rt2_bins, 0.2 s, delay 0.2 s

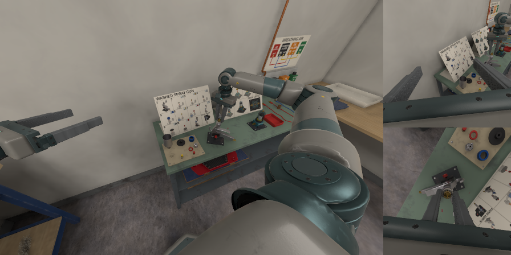R 504 -553 190, 0 -1 -100, 98 19 0, 27. L 582 36 435, 50 -82 -28, -84 -53 6, 128. Camera 121 -52 687, 58 -44 -68, -60 -80 0

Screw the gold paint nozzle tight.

0 128 128 129 128 128 128 255 128 128 128 128 128 128 0
